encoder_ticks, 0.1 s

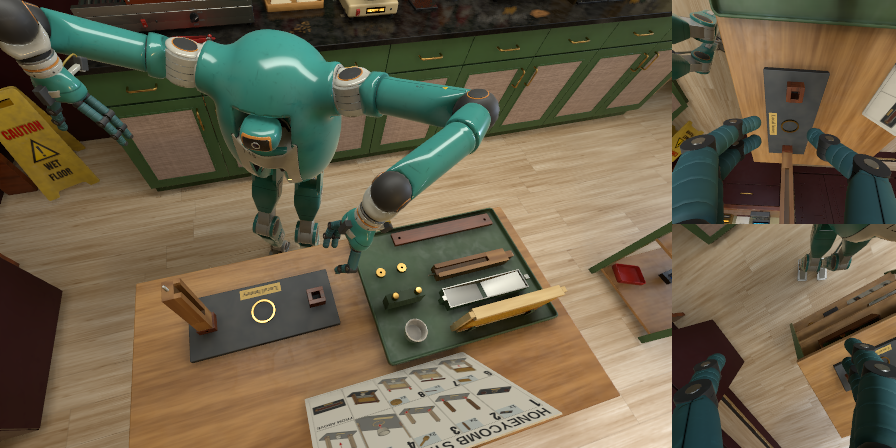R joints 110 91 -60 111 122 -113 -36, 343 -306 1207, 0 0 -100, 0 100 0, 126, tips 0 -75 146, 12 74 147, -12 74 147. L joints 105 91 -86 107 -61 68 61, 462 275 1070, 16 -35 -92, 90 44 -1, 50, tips 0 34 145, 12 -33 146, -12 -33 146. Torso joints 475. Base. Camera 794 301 1742, -53 -5 -85, -19 98 6
3302,3079,1366,3307,3439,768,1633,126,0,-75,146,12,74,147,-12,74,147,3239,3085,1073,3267,1348,2821,2746,50,0,34,145,12,-33,146,-12,-33,146,475,0,0,2048

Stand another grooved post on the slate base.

3300,3079,1364,3307,3438,769,1632,126,0,-75,146,12,74,147,-12,74,147,3268,3127,1031,3259,1315,2918,2709,50,0,34,145,12,-32,146,-12,-32,146,475,0,0,2048
